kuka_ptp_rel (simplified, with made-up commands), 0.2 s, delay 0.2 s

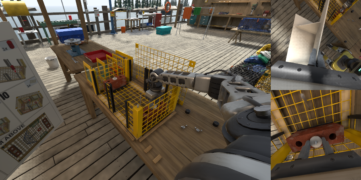R joints 49 65 -62 73 -102 76 5, 440 -483 855, -1 0 -100, -1 -100 0, 39. L joints 116 43 -65 105 -62 104 18, 362 128 1300, 19 -29 -94, -83 -56 0, 3. Torso joints 468. Base. Head -40 36. Camera 107 -56 1357, 62 -52 -59, -64 -77 0

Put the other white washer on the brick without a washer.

R: PTP_REL {A1 -0.03, A2 -0.03, A3 -0.01, A4 -0.08, A5 0.00, A6 -0.05, A7 -0.05}
R: GRIP(50.1)
L: GRIP(0.2)
